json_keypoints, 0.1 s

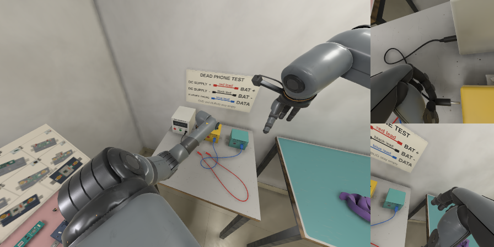R 558 88 425, 0 0 -100, 100 0 0, 96, tips 17 -13 122, 29 106 123, 6 107 125, -18 107 121. L 584 403 39, 43 -26 -87, 77 -39 50, 0, tips 16 -35 107, 24 -51 110, 6 -45 66, -13 -43 58. Base. Head 46 41. Camera 109 61 699, 53 55 -65, 72 -69 0
{"right": {"points": [558.5, 88.0, 544.6, 500.5, 88.0, 424.6, 616.5, 88.0, 424.6], "thumb": [16.8, -12.7, 121.9], "index": [29.1, 106.0, 123.5], "middle": [5.6, 107.0, 124.6], "ring": [-18.0, 106.8, 121.1]}, "left": {"points": [532.0, 433.4, 143.1, 591.3, 398.8, 44.2, 575.8, 406.5, 34.2], "thumb": [16.0, -35.5, 107.4], "index": [24.3, -51.2, 109.8], "middle": [5.6, -44.6, 66.4], "ring": [-13.5, -42.5, 58.5]}, "base": [0.0, 0.0, 0.000], "head": [0.805, 0.708]}

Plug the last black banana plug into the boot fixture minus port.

{"right": {"points": [558.5, 88.0, 544.6, 500.5, 87.9, 424.6, 616.5, 87.9, 424.5]}, "left": {"points": [535.5, 434.2, 142.8, 595.0, 399.6, 44.0, 579.5, 407.4, 34.0], "thumb": [17.8, -38.8, 106.1], "index": [24.3, -47.0, 107.4], "middle": [5.6, -44.6, 65.6], "ring": [-13.5, -42.5, 58.6]}}
